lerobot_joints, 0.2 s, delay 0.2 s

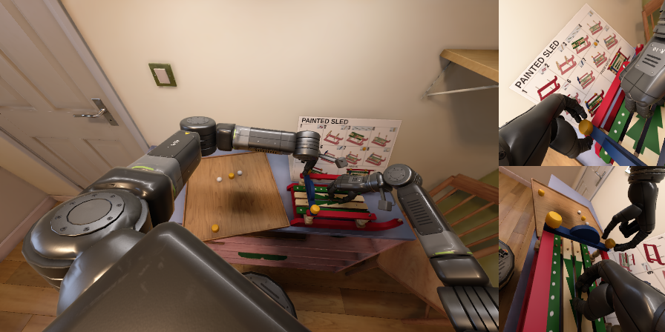R joints 54 16 -51 60 79 -75 -64, 527 -48 79, 1 1 -100, -1 100 1, 16, tips 15 32 124, 24 62 125, 6 63 125, -10 40 66, -22 39 59. L joints 71 31 -83 96 40 -74 71, 536 96 149, -1 -1 -100, -100 -1 1, 33, tips 15 -23 124, 24 -71 125, 6 -71 126, -10 -40 65, -22 -39 60. Torso joints 368. Base. Head 34 49. Camera 55 46 658, 54 37 -75, 57 -82 0
{"right_j1.pos": 53.8, "right_j2.pos": 15.8, "right_j3.pos": -50.5, "right_j4.pos": 60.4, "right_j5.pos": 79.3, "right_j6.pos": -74.6, "right_j7.pos": -63.6, "right_grip.pos": 17, "right_thumb_x.pos": 15.2, "right_thumb_y.pos": 31.6, "right_thumb_z.pos": 123.9, "right_index_x.pos": 23.6, "right_index_y.pos": 62.3, "right_index_z.pos": 125.3, "right_middle_x.pos": 5.8, "right_middle_y.pos": 62.7, "right_middle_z.pos": 125.2, "right_ring_x.pos": -9.8, "right_ring_y.pos": 40.1, "right_ring_z.pos": 66.0, "right_little_x.pos": -21.6, "right_little_y.pos": 38.6, "right_little_z.pos": 59.4, "left_j1.pos": 71.3, "left_j2.pos": 31.1, "left_j3.pos": -83.3, "left_j4.pos": 96.4, "left_j5.pos": 39.5, "left_j6.pos": -73.9, "left_j7.pos": 71.0, "left_grip.pos": 34, "left_thumb_x.pos": 14.7, "left_thumb_y.pos": -23.2, "left_thumb_z.pos": 124.4, "left_index_x.pos": 23.8, "left_index_y.pos": -70.7, "left_index_z.pos": 125.5, "left_middle_x.pos": 6.1, "left_middle_y.pos": -70.8, "left_middle_z.pos": 125.6, "left_ring_x.pos": -9.6, "left_ring_y.pos": -40.1, "left_ring_z.pos": 65.5, "left_little_x.pos": -21.7, "left_little_y.pos": -38.9, "left_little_z.pos": 59.6, "t1.pos": 368.3, "forward.pos": 0.0, "left.pos": 0.0, "turn_left.pos": 0.0, "pan.pos": 34.4, "tilt.pos": 48.6}

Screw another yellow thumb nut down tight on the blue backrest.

{"right_j1.pos": 52.7, "right_j2.pos": 15.6, "right_j3.pos": -50.6, "right_j4.pos": 58.6, "right_j5.pos": 79.4, "right_j6.pos": -73.7, "right_j7.pos": -65.5, "right_grip.pos": 28, "right_thumb_x.pos": 13.2, "right_thumb_y.pos": 21.6, "right_thumb_z.pos": 126.9, "right_index_x.pos": 24.2, "right_index_y.pos": 62.9, "right_index_z.pos": 126.1, "right_middle_x.pos": 5.8, "right_middle_y.pos": 62.8, "right_middle_z.pos": 125.2, "right_ring_x.pos": -9.9, "right_ring_y.pos": 40.5, "right_ring_z.pos": 65.9, "right_little_x.pos": -21.3, "right_little_y.pos": 38.8, "right_little_z.pos": 58.8, "left_j1.pos": 69.6, "left_j2.pos": 17.2, "left_j3.pos": -79.8, "left_j4.pos": 84.7, "left_j5.pos": 34.7, "left_j6.pos": -102.9, "left_j7.pos": 104.9, "left_grip.pos": 34, "left_thumb_x.pos": 14.8, "left_thumb_y.pos": -22.9, "left_thumb_z.pos": 124.4, "left_index_x.pos": 23.7, "left_index_y.pos": -70.8, "left_index_z.pos": 125.5, "left_middle_x.pos": 6.1, "left_middle_y.pos": -70.9, "left_middle_z.pos": 125.6, "left_ring_x.pos": -9.6, "left_ring_y.pos": -40.1, "left_ring_z.pos": 65.7, "left_little_x.pos": -21.5, "left_little_y.pos": -38.9, "left_little_z.pos": 59.7, "t1.pos": 368.1, "forward.pos": -0.1, "left.pos": 0.0, "turn_left.pos": 0.0, "pan.pos": 34.3, "tilt.pos": 48.6}
